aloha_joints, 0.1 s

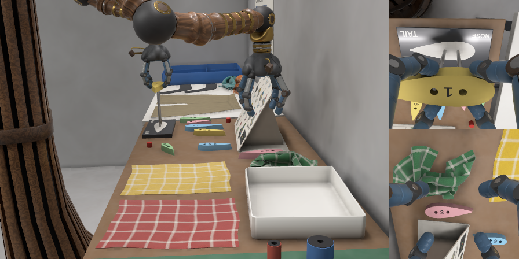R joints 62 45 -88 92 45 -93 -92, 650 -339 209, 0 0 -100, -50 87 0, 100, tips 0 -60 179, 60 0 179, 0 60 179, -60 0 179. L joints 78 68 -123 119 54 -74 -11, 464 342 211, 0 0 -100, -45 89 0, 66, tips 0 43 178, 43 1 178, -2 -43 178, -44 -1 178. Torso joints 638. Base. Camera 3 -1629 522, 29 92 -26, 95 -31 -4
[1.368, 1.193, -2.153, 2.080, 0.940, -1.298, -0.188, 0.34, 0.000, 0.043, 0.178, 0.043, 0.001, 0.178, -0.002, -0.043, 0.178, -0.044, -0.001, 0.178, 1.091, 0.791, -1.533, 1.606, 0.792, -1.616, -1.612, 0.51, 0.000, -0.060, 0.179, 0.060, 0.000, 0.179, 0.000, 0.060, 0.179, -0.060, 0.000, 0.179, 0.638, 0.000, 0.000, 0.000]

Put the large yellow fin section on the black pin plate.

[1.367, 1.188, -2.159, 2.072, 0.933, -1.293, -0.190, 0.26, -0.001, 0.030, 0.173, 0.026, -0.012, 0.171, 0.011, -0.027, 0.171, -0.024, 0.012, 0.170, 1.091, 0.791, -1.533, 1.607, 0.792, -1.616, -1.612, 0.51, 0.000, -0.061, 0.179, 0.060, 0.000, 0.179, 0.000, 0.060, 0.179, -0.060, 0.000, 0.179, 0.638, 0.000, 0.000, 0.000]
